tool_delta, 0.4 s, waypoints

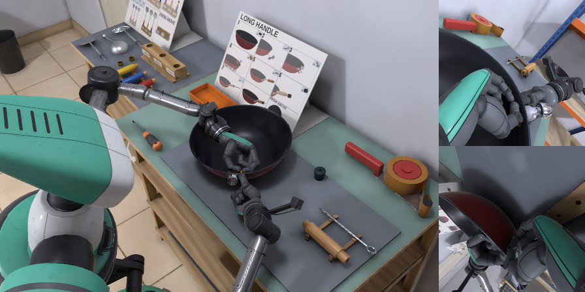R -10 868 806, -38 -28 88, 11 93 34, 0, tips 18 36 106, 19 55 109, 6 45 63, -10 43 56, -22 41 51. L -5 867 810, -4 38 -92, -100 -7 2, 0, tips 22 -36 106, 19 -54 108, 6 -45 63, -10 -43 56, -22 -42 51. Base. Camera 952, -5 68 73, 100 8 0

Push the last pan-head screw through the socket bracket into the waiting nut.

R501500500500500500501t502508496i501492496m500500501r500500500l501500501 L497500502501500505500t496492496i501507495m500500500r499501500l500500501 B500500500
